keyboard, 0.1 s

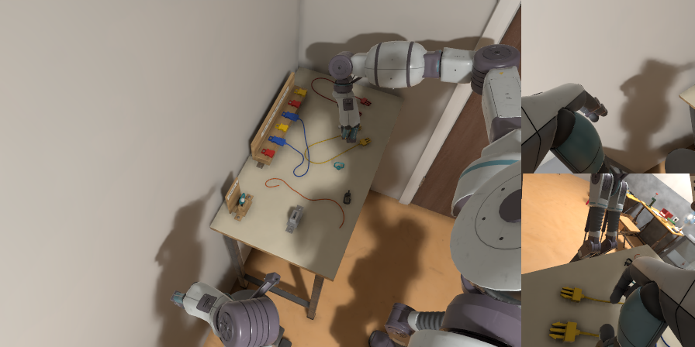R 241 1305 912, -3 100 1, 8 2 -100, 22, tips 24 28 133, 25 88 135, 9 54 93. L -155 1001 221, 0 100 0, 90 0 -44, 119, tips 21 14 152, 30 -130 154, 6 -130 154. Base. Camera 2130, -4 87 50, 100 5 0

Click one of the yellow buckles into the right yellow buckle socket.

R> d13 f6 s6 q5
